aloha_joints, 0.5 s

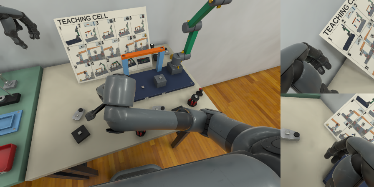R joints 32 22 -59 133 11 -101 55, 403 54 83, 0 0 -100, 92 40 0, 71, tips 16 3 124, 27 90 125, 6 91 125, -13 40 67. L joints 44 56 -10 102 62 -92 14, 633 304 254, 0 1 -100, -96 29 0, 45, tips 17 -16 123, 26 -78 124, 6 -77 125, -13 -40 66. Torso joints 538. Base. Head -11 54. Camera 122 -14 522, 57 -12 -81, -20 -98 0
[0.772, 0.972, -0.174, 1.777, 1.080, -1.601, 0.249, 0.47, 0.017, -0.016, 0.123, 0.026, -0.078, 0.124, 0.006, -0.077, 0.125, -0.013, -0.040, 0.066, 0.557, 0.392, -1.034, 2.330, 0.192, -1.769, 0.955, 0.74, 0.016, 0.003, 0.124, 0.027, 0.090, 0.125, 0.006, 0.091, 0.125, -0.013, 0.040, 0.067, 0.538, 0.000, 0.000, 0.000, -0.199, 0.947]

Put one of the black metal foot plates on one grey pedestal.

[0.772, 0.971, -0.174, 1.778, 1.080, -1.600, 0.250, 0.47, 0.017, -0.016, 0.123, 0.026, -0.077, 0.124, 0.006, -0.077, 0.124, -0.013, -0.040, 0.067, 0.766, 0.176, -1.288, 2.136, 0.211, -1.725, 1.139, 0.74, 0.016, 0.003, 0.123, 0.028, 0.089, 0.125, 0.006, 0.091, 0.125, -0.013, 0.040, 0.067, 0.538, 0.000, 0.000, 0.000, -0.199, 0.947]
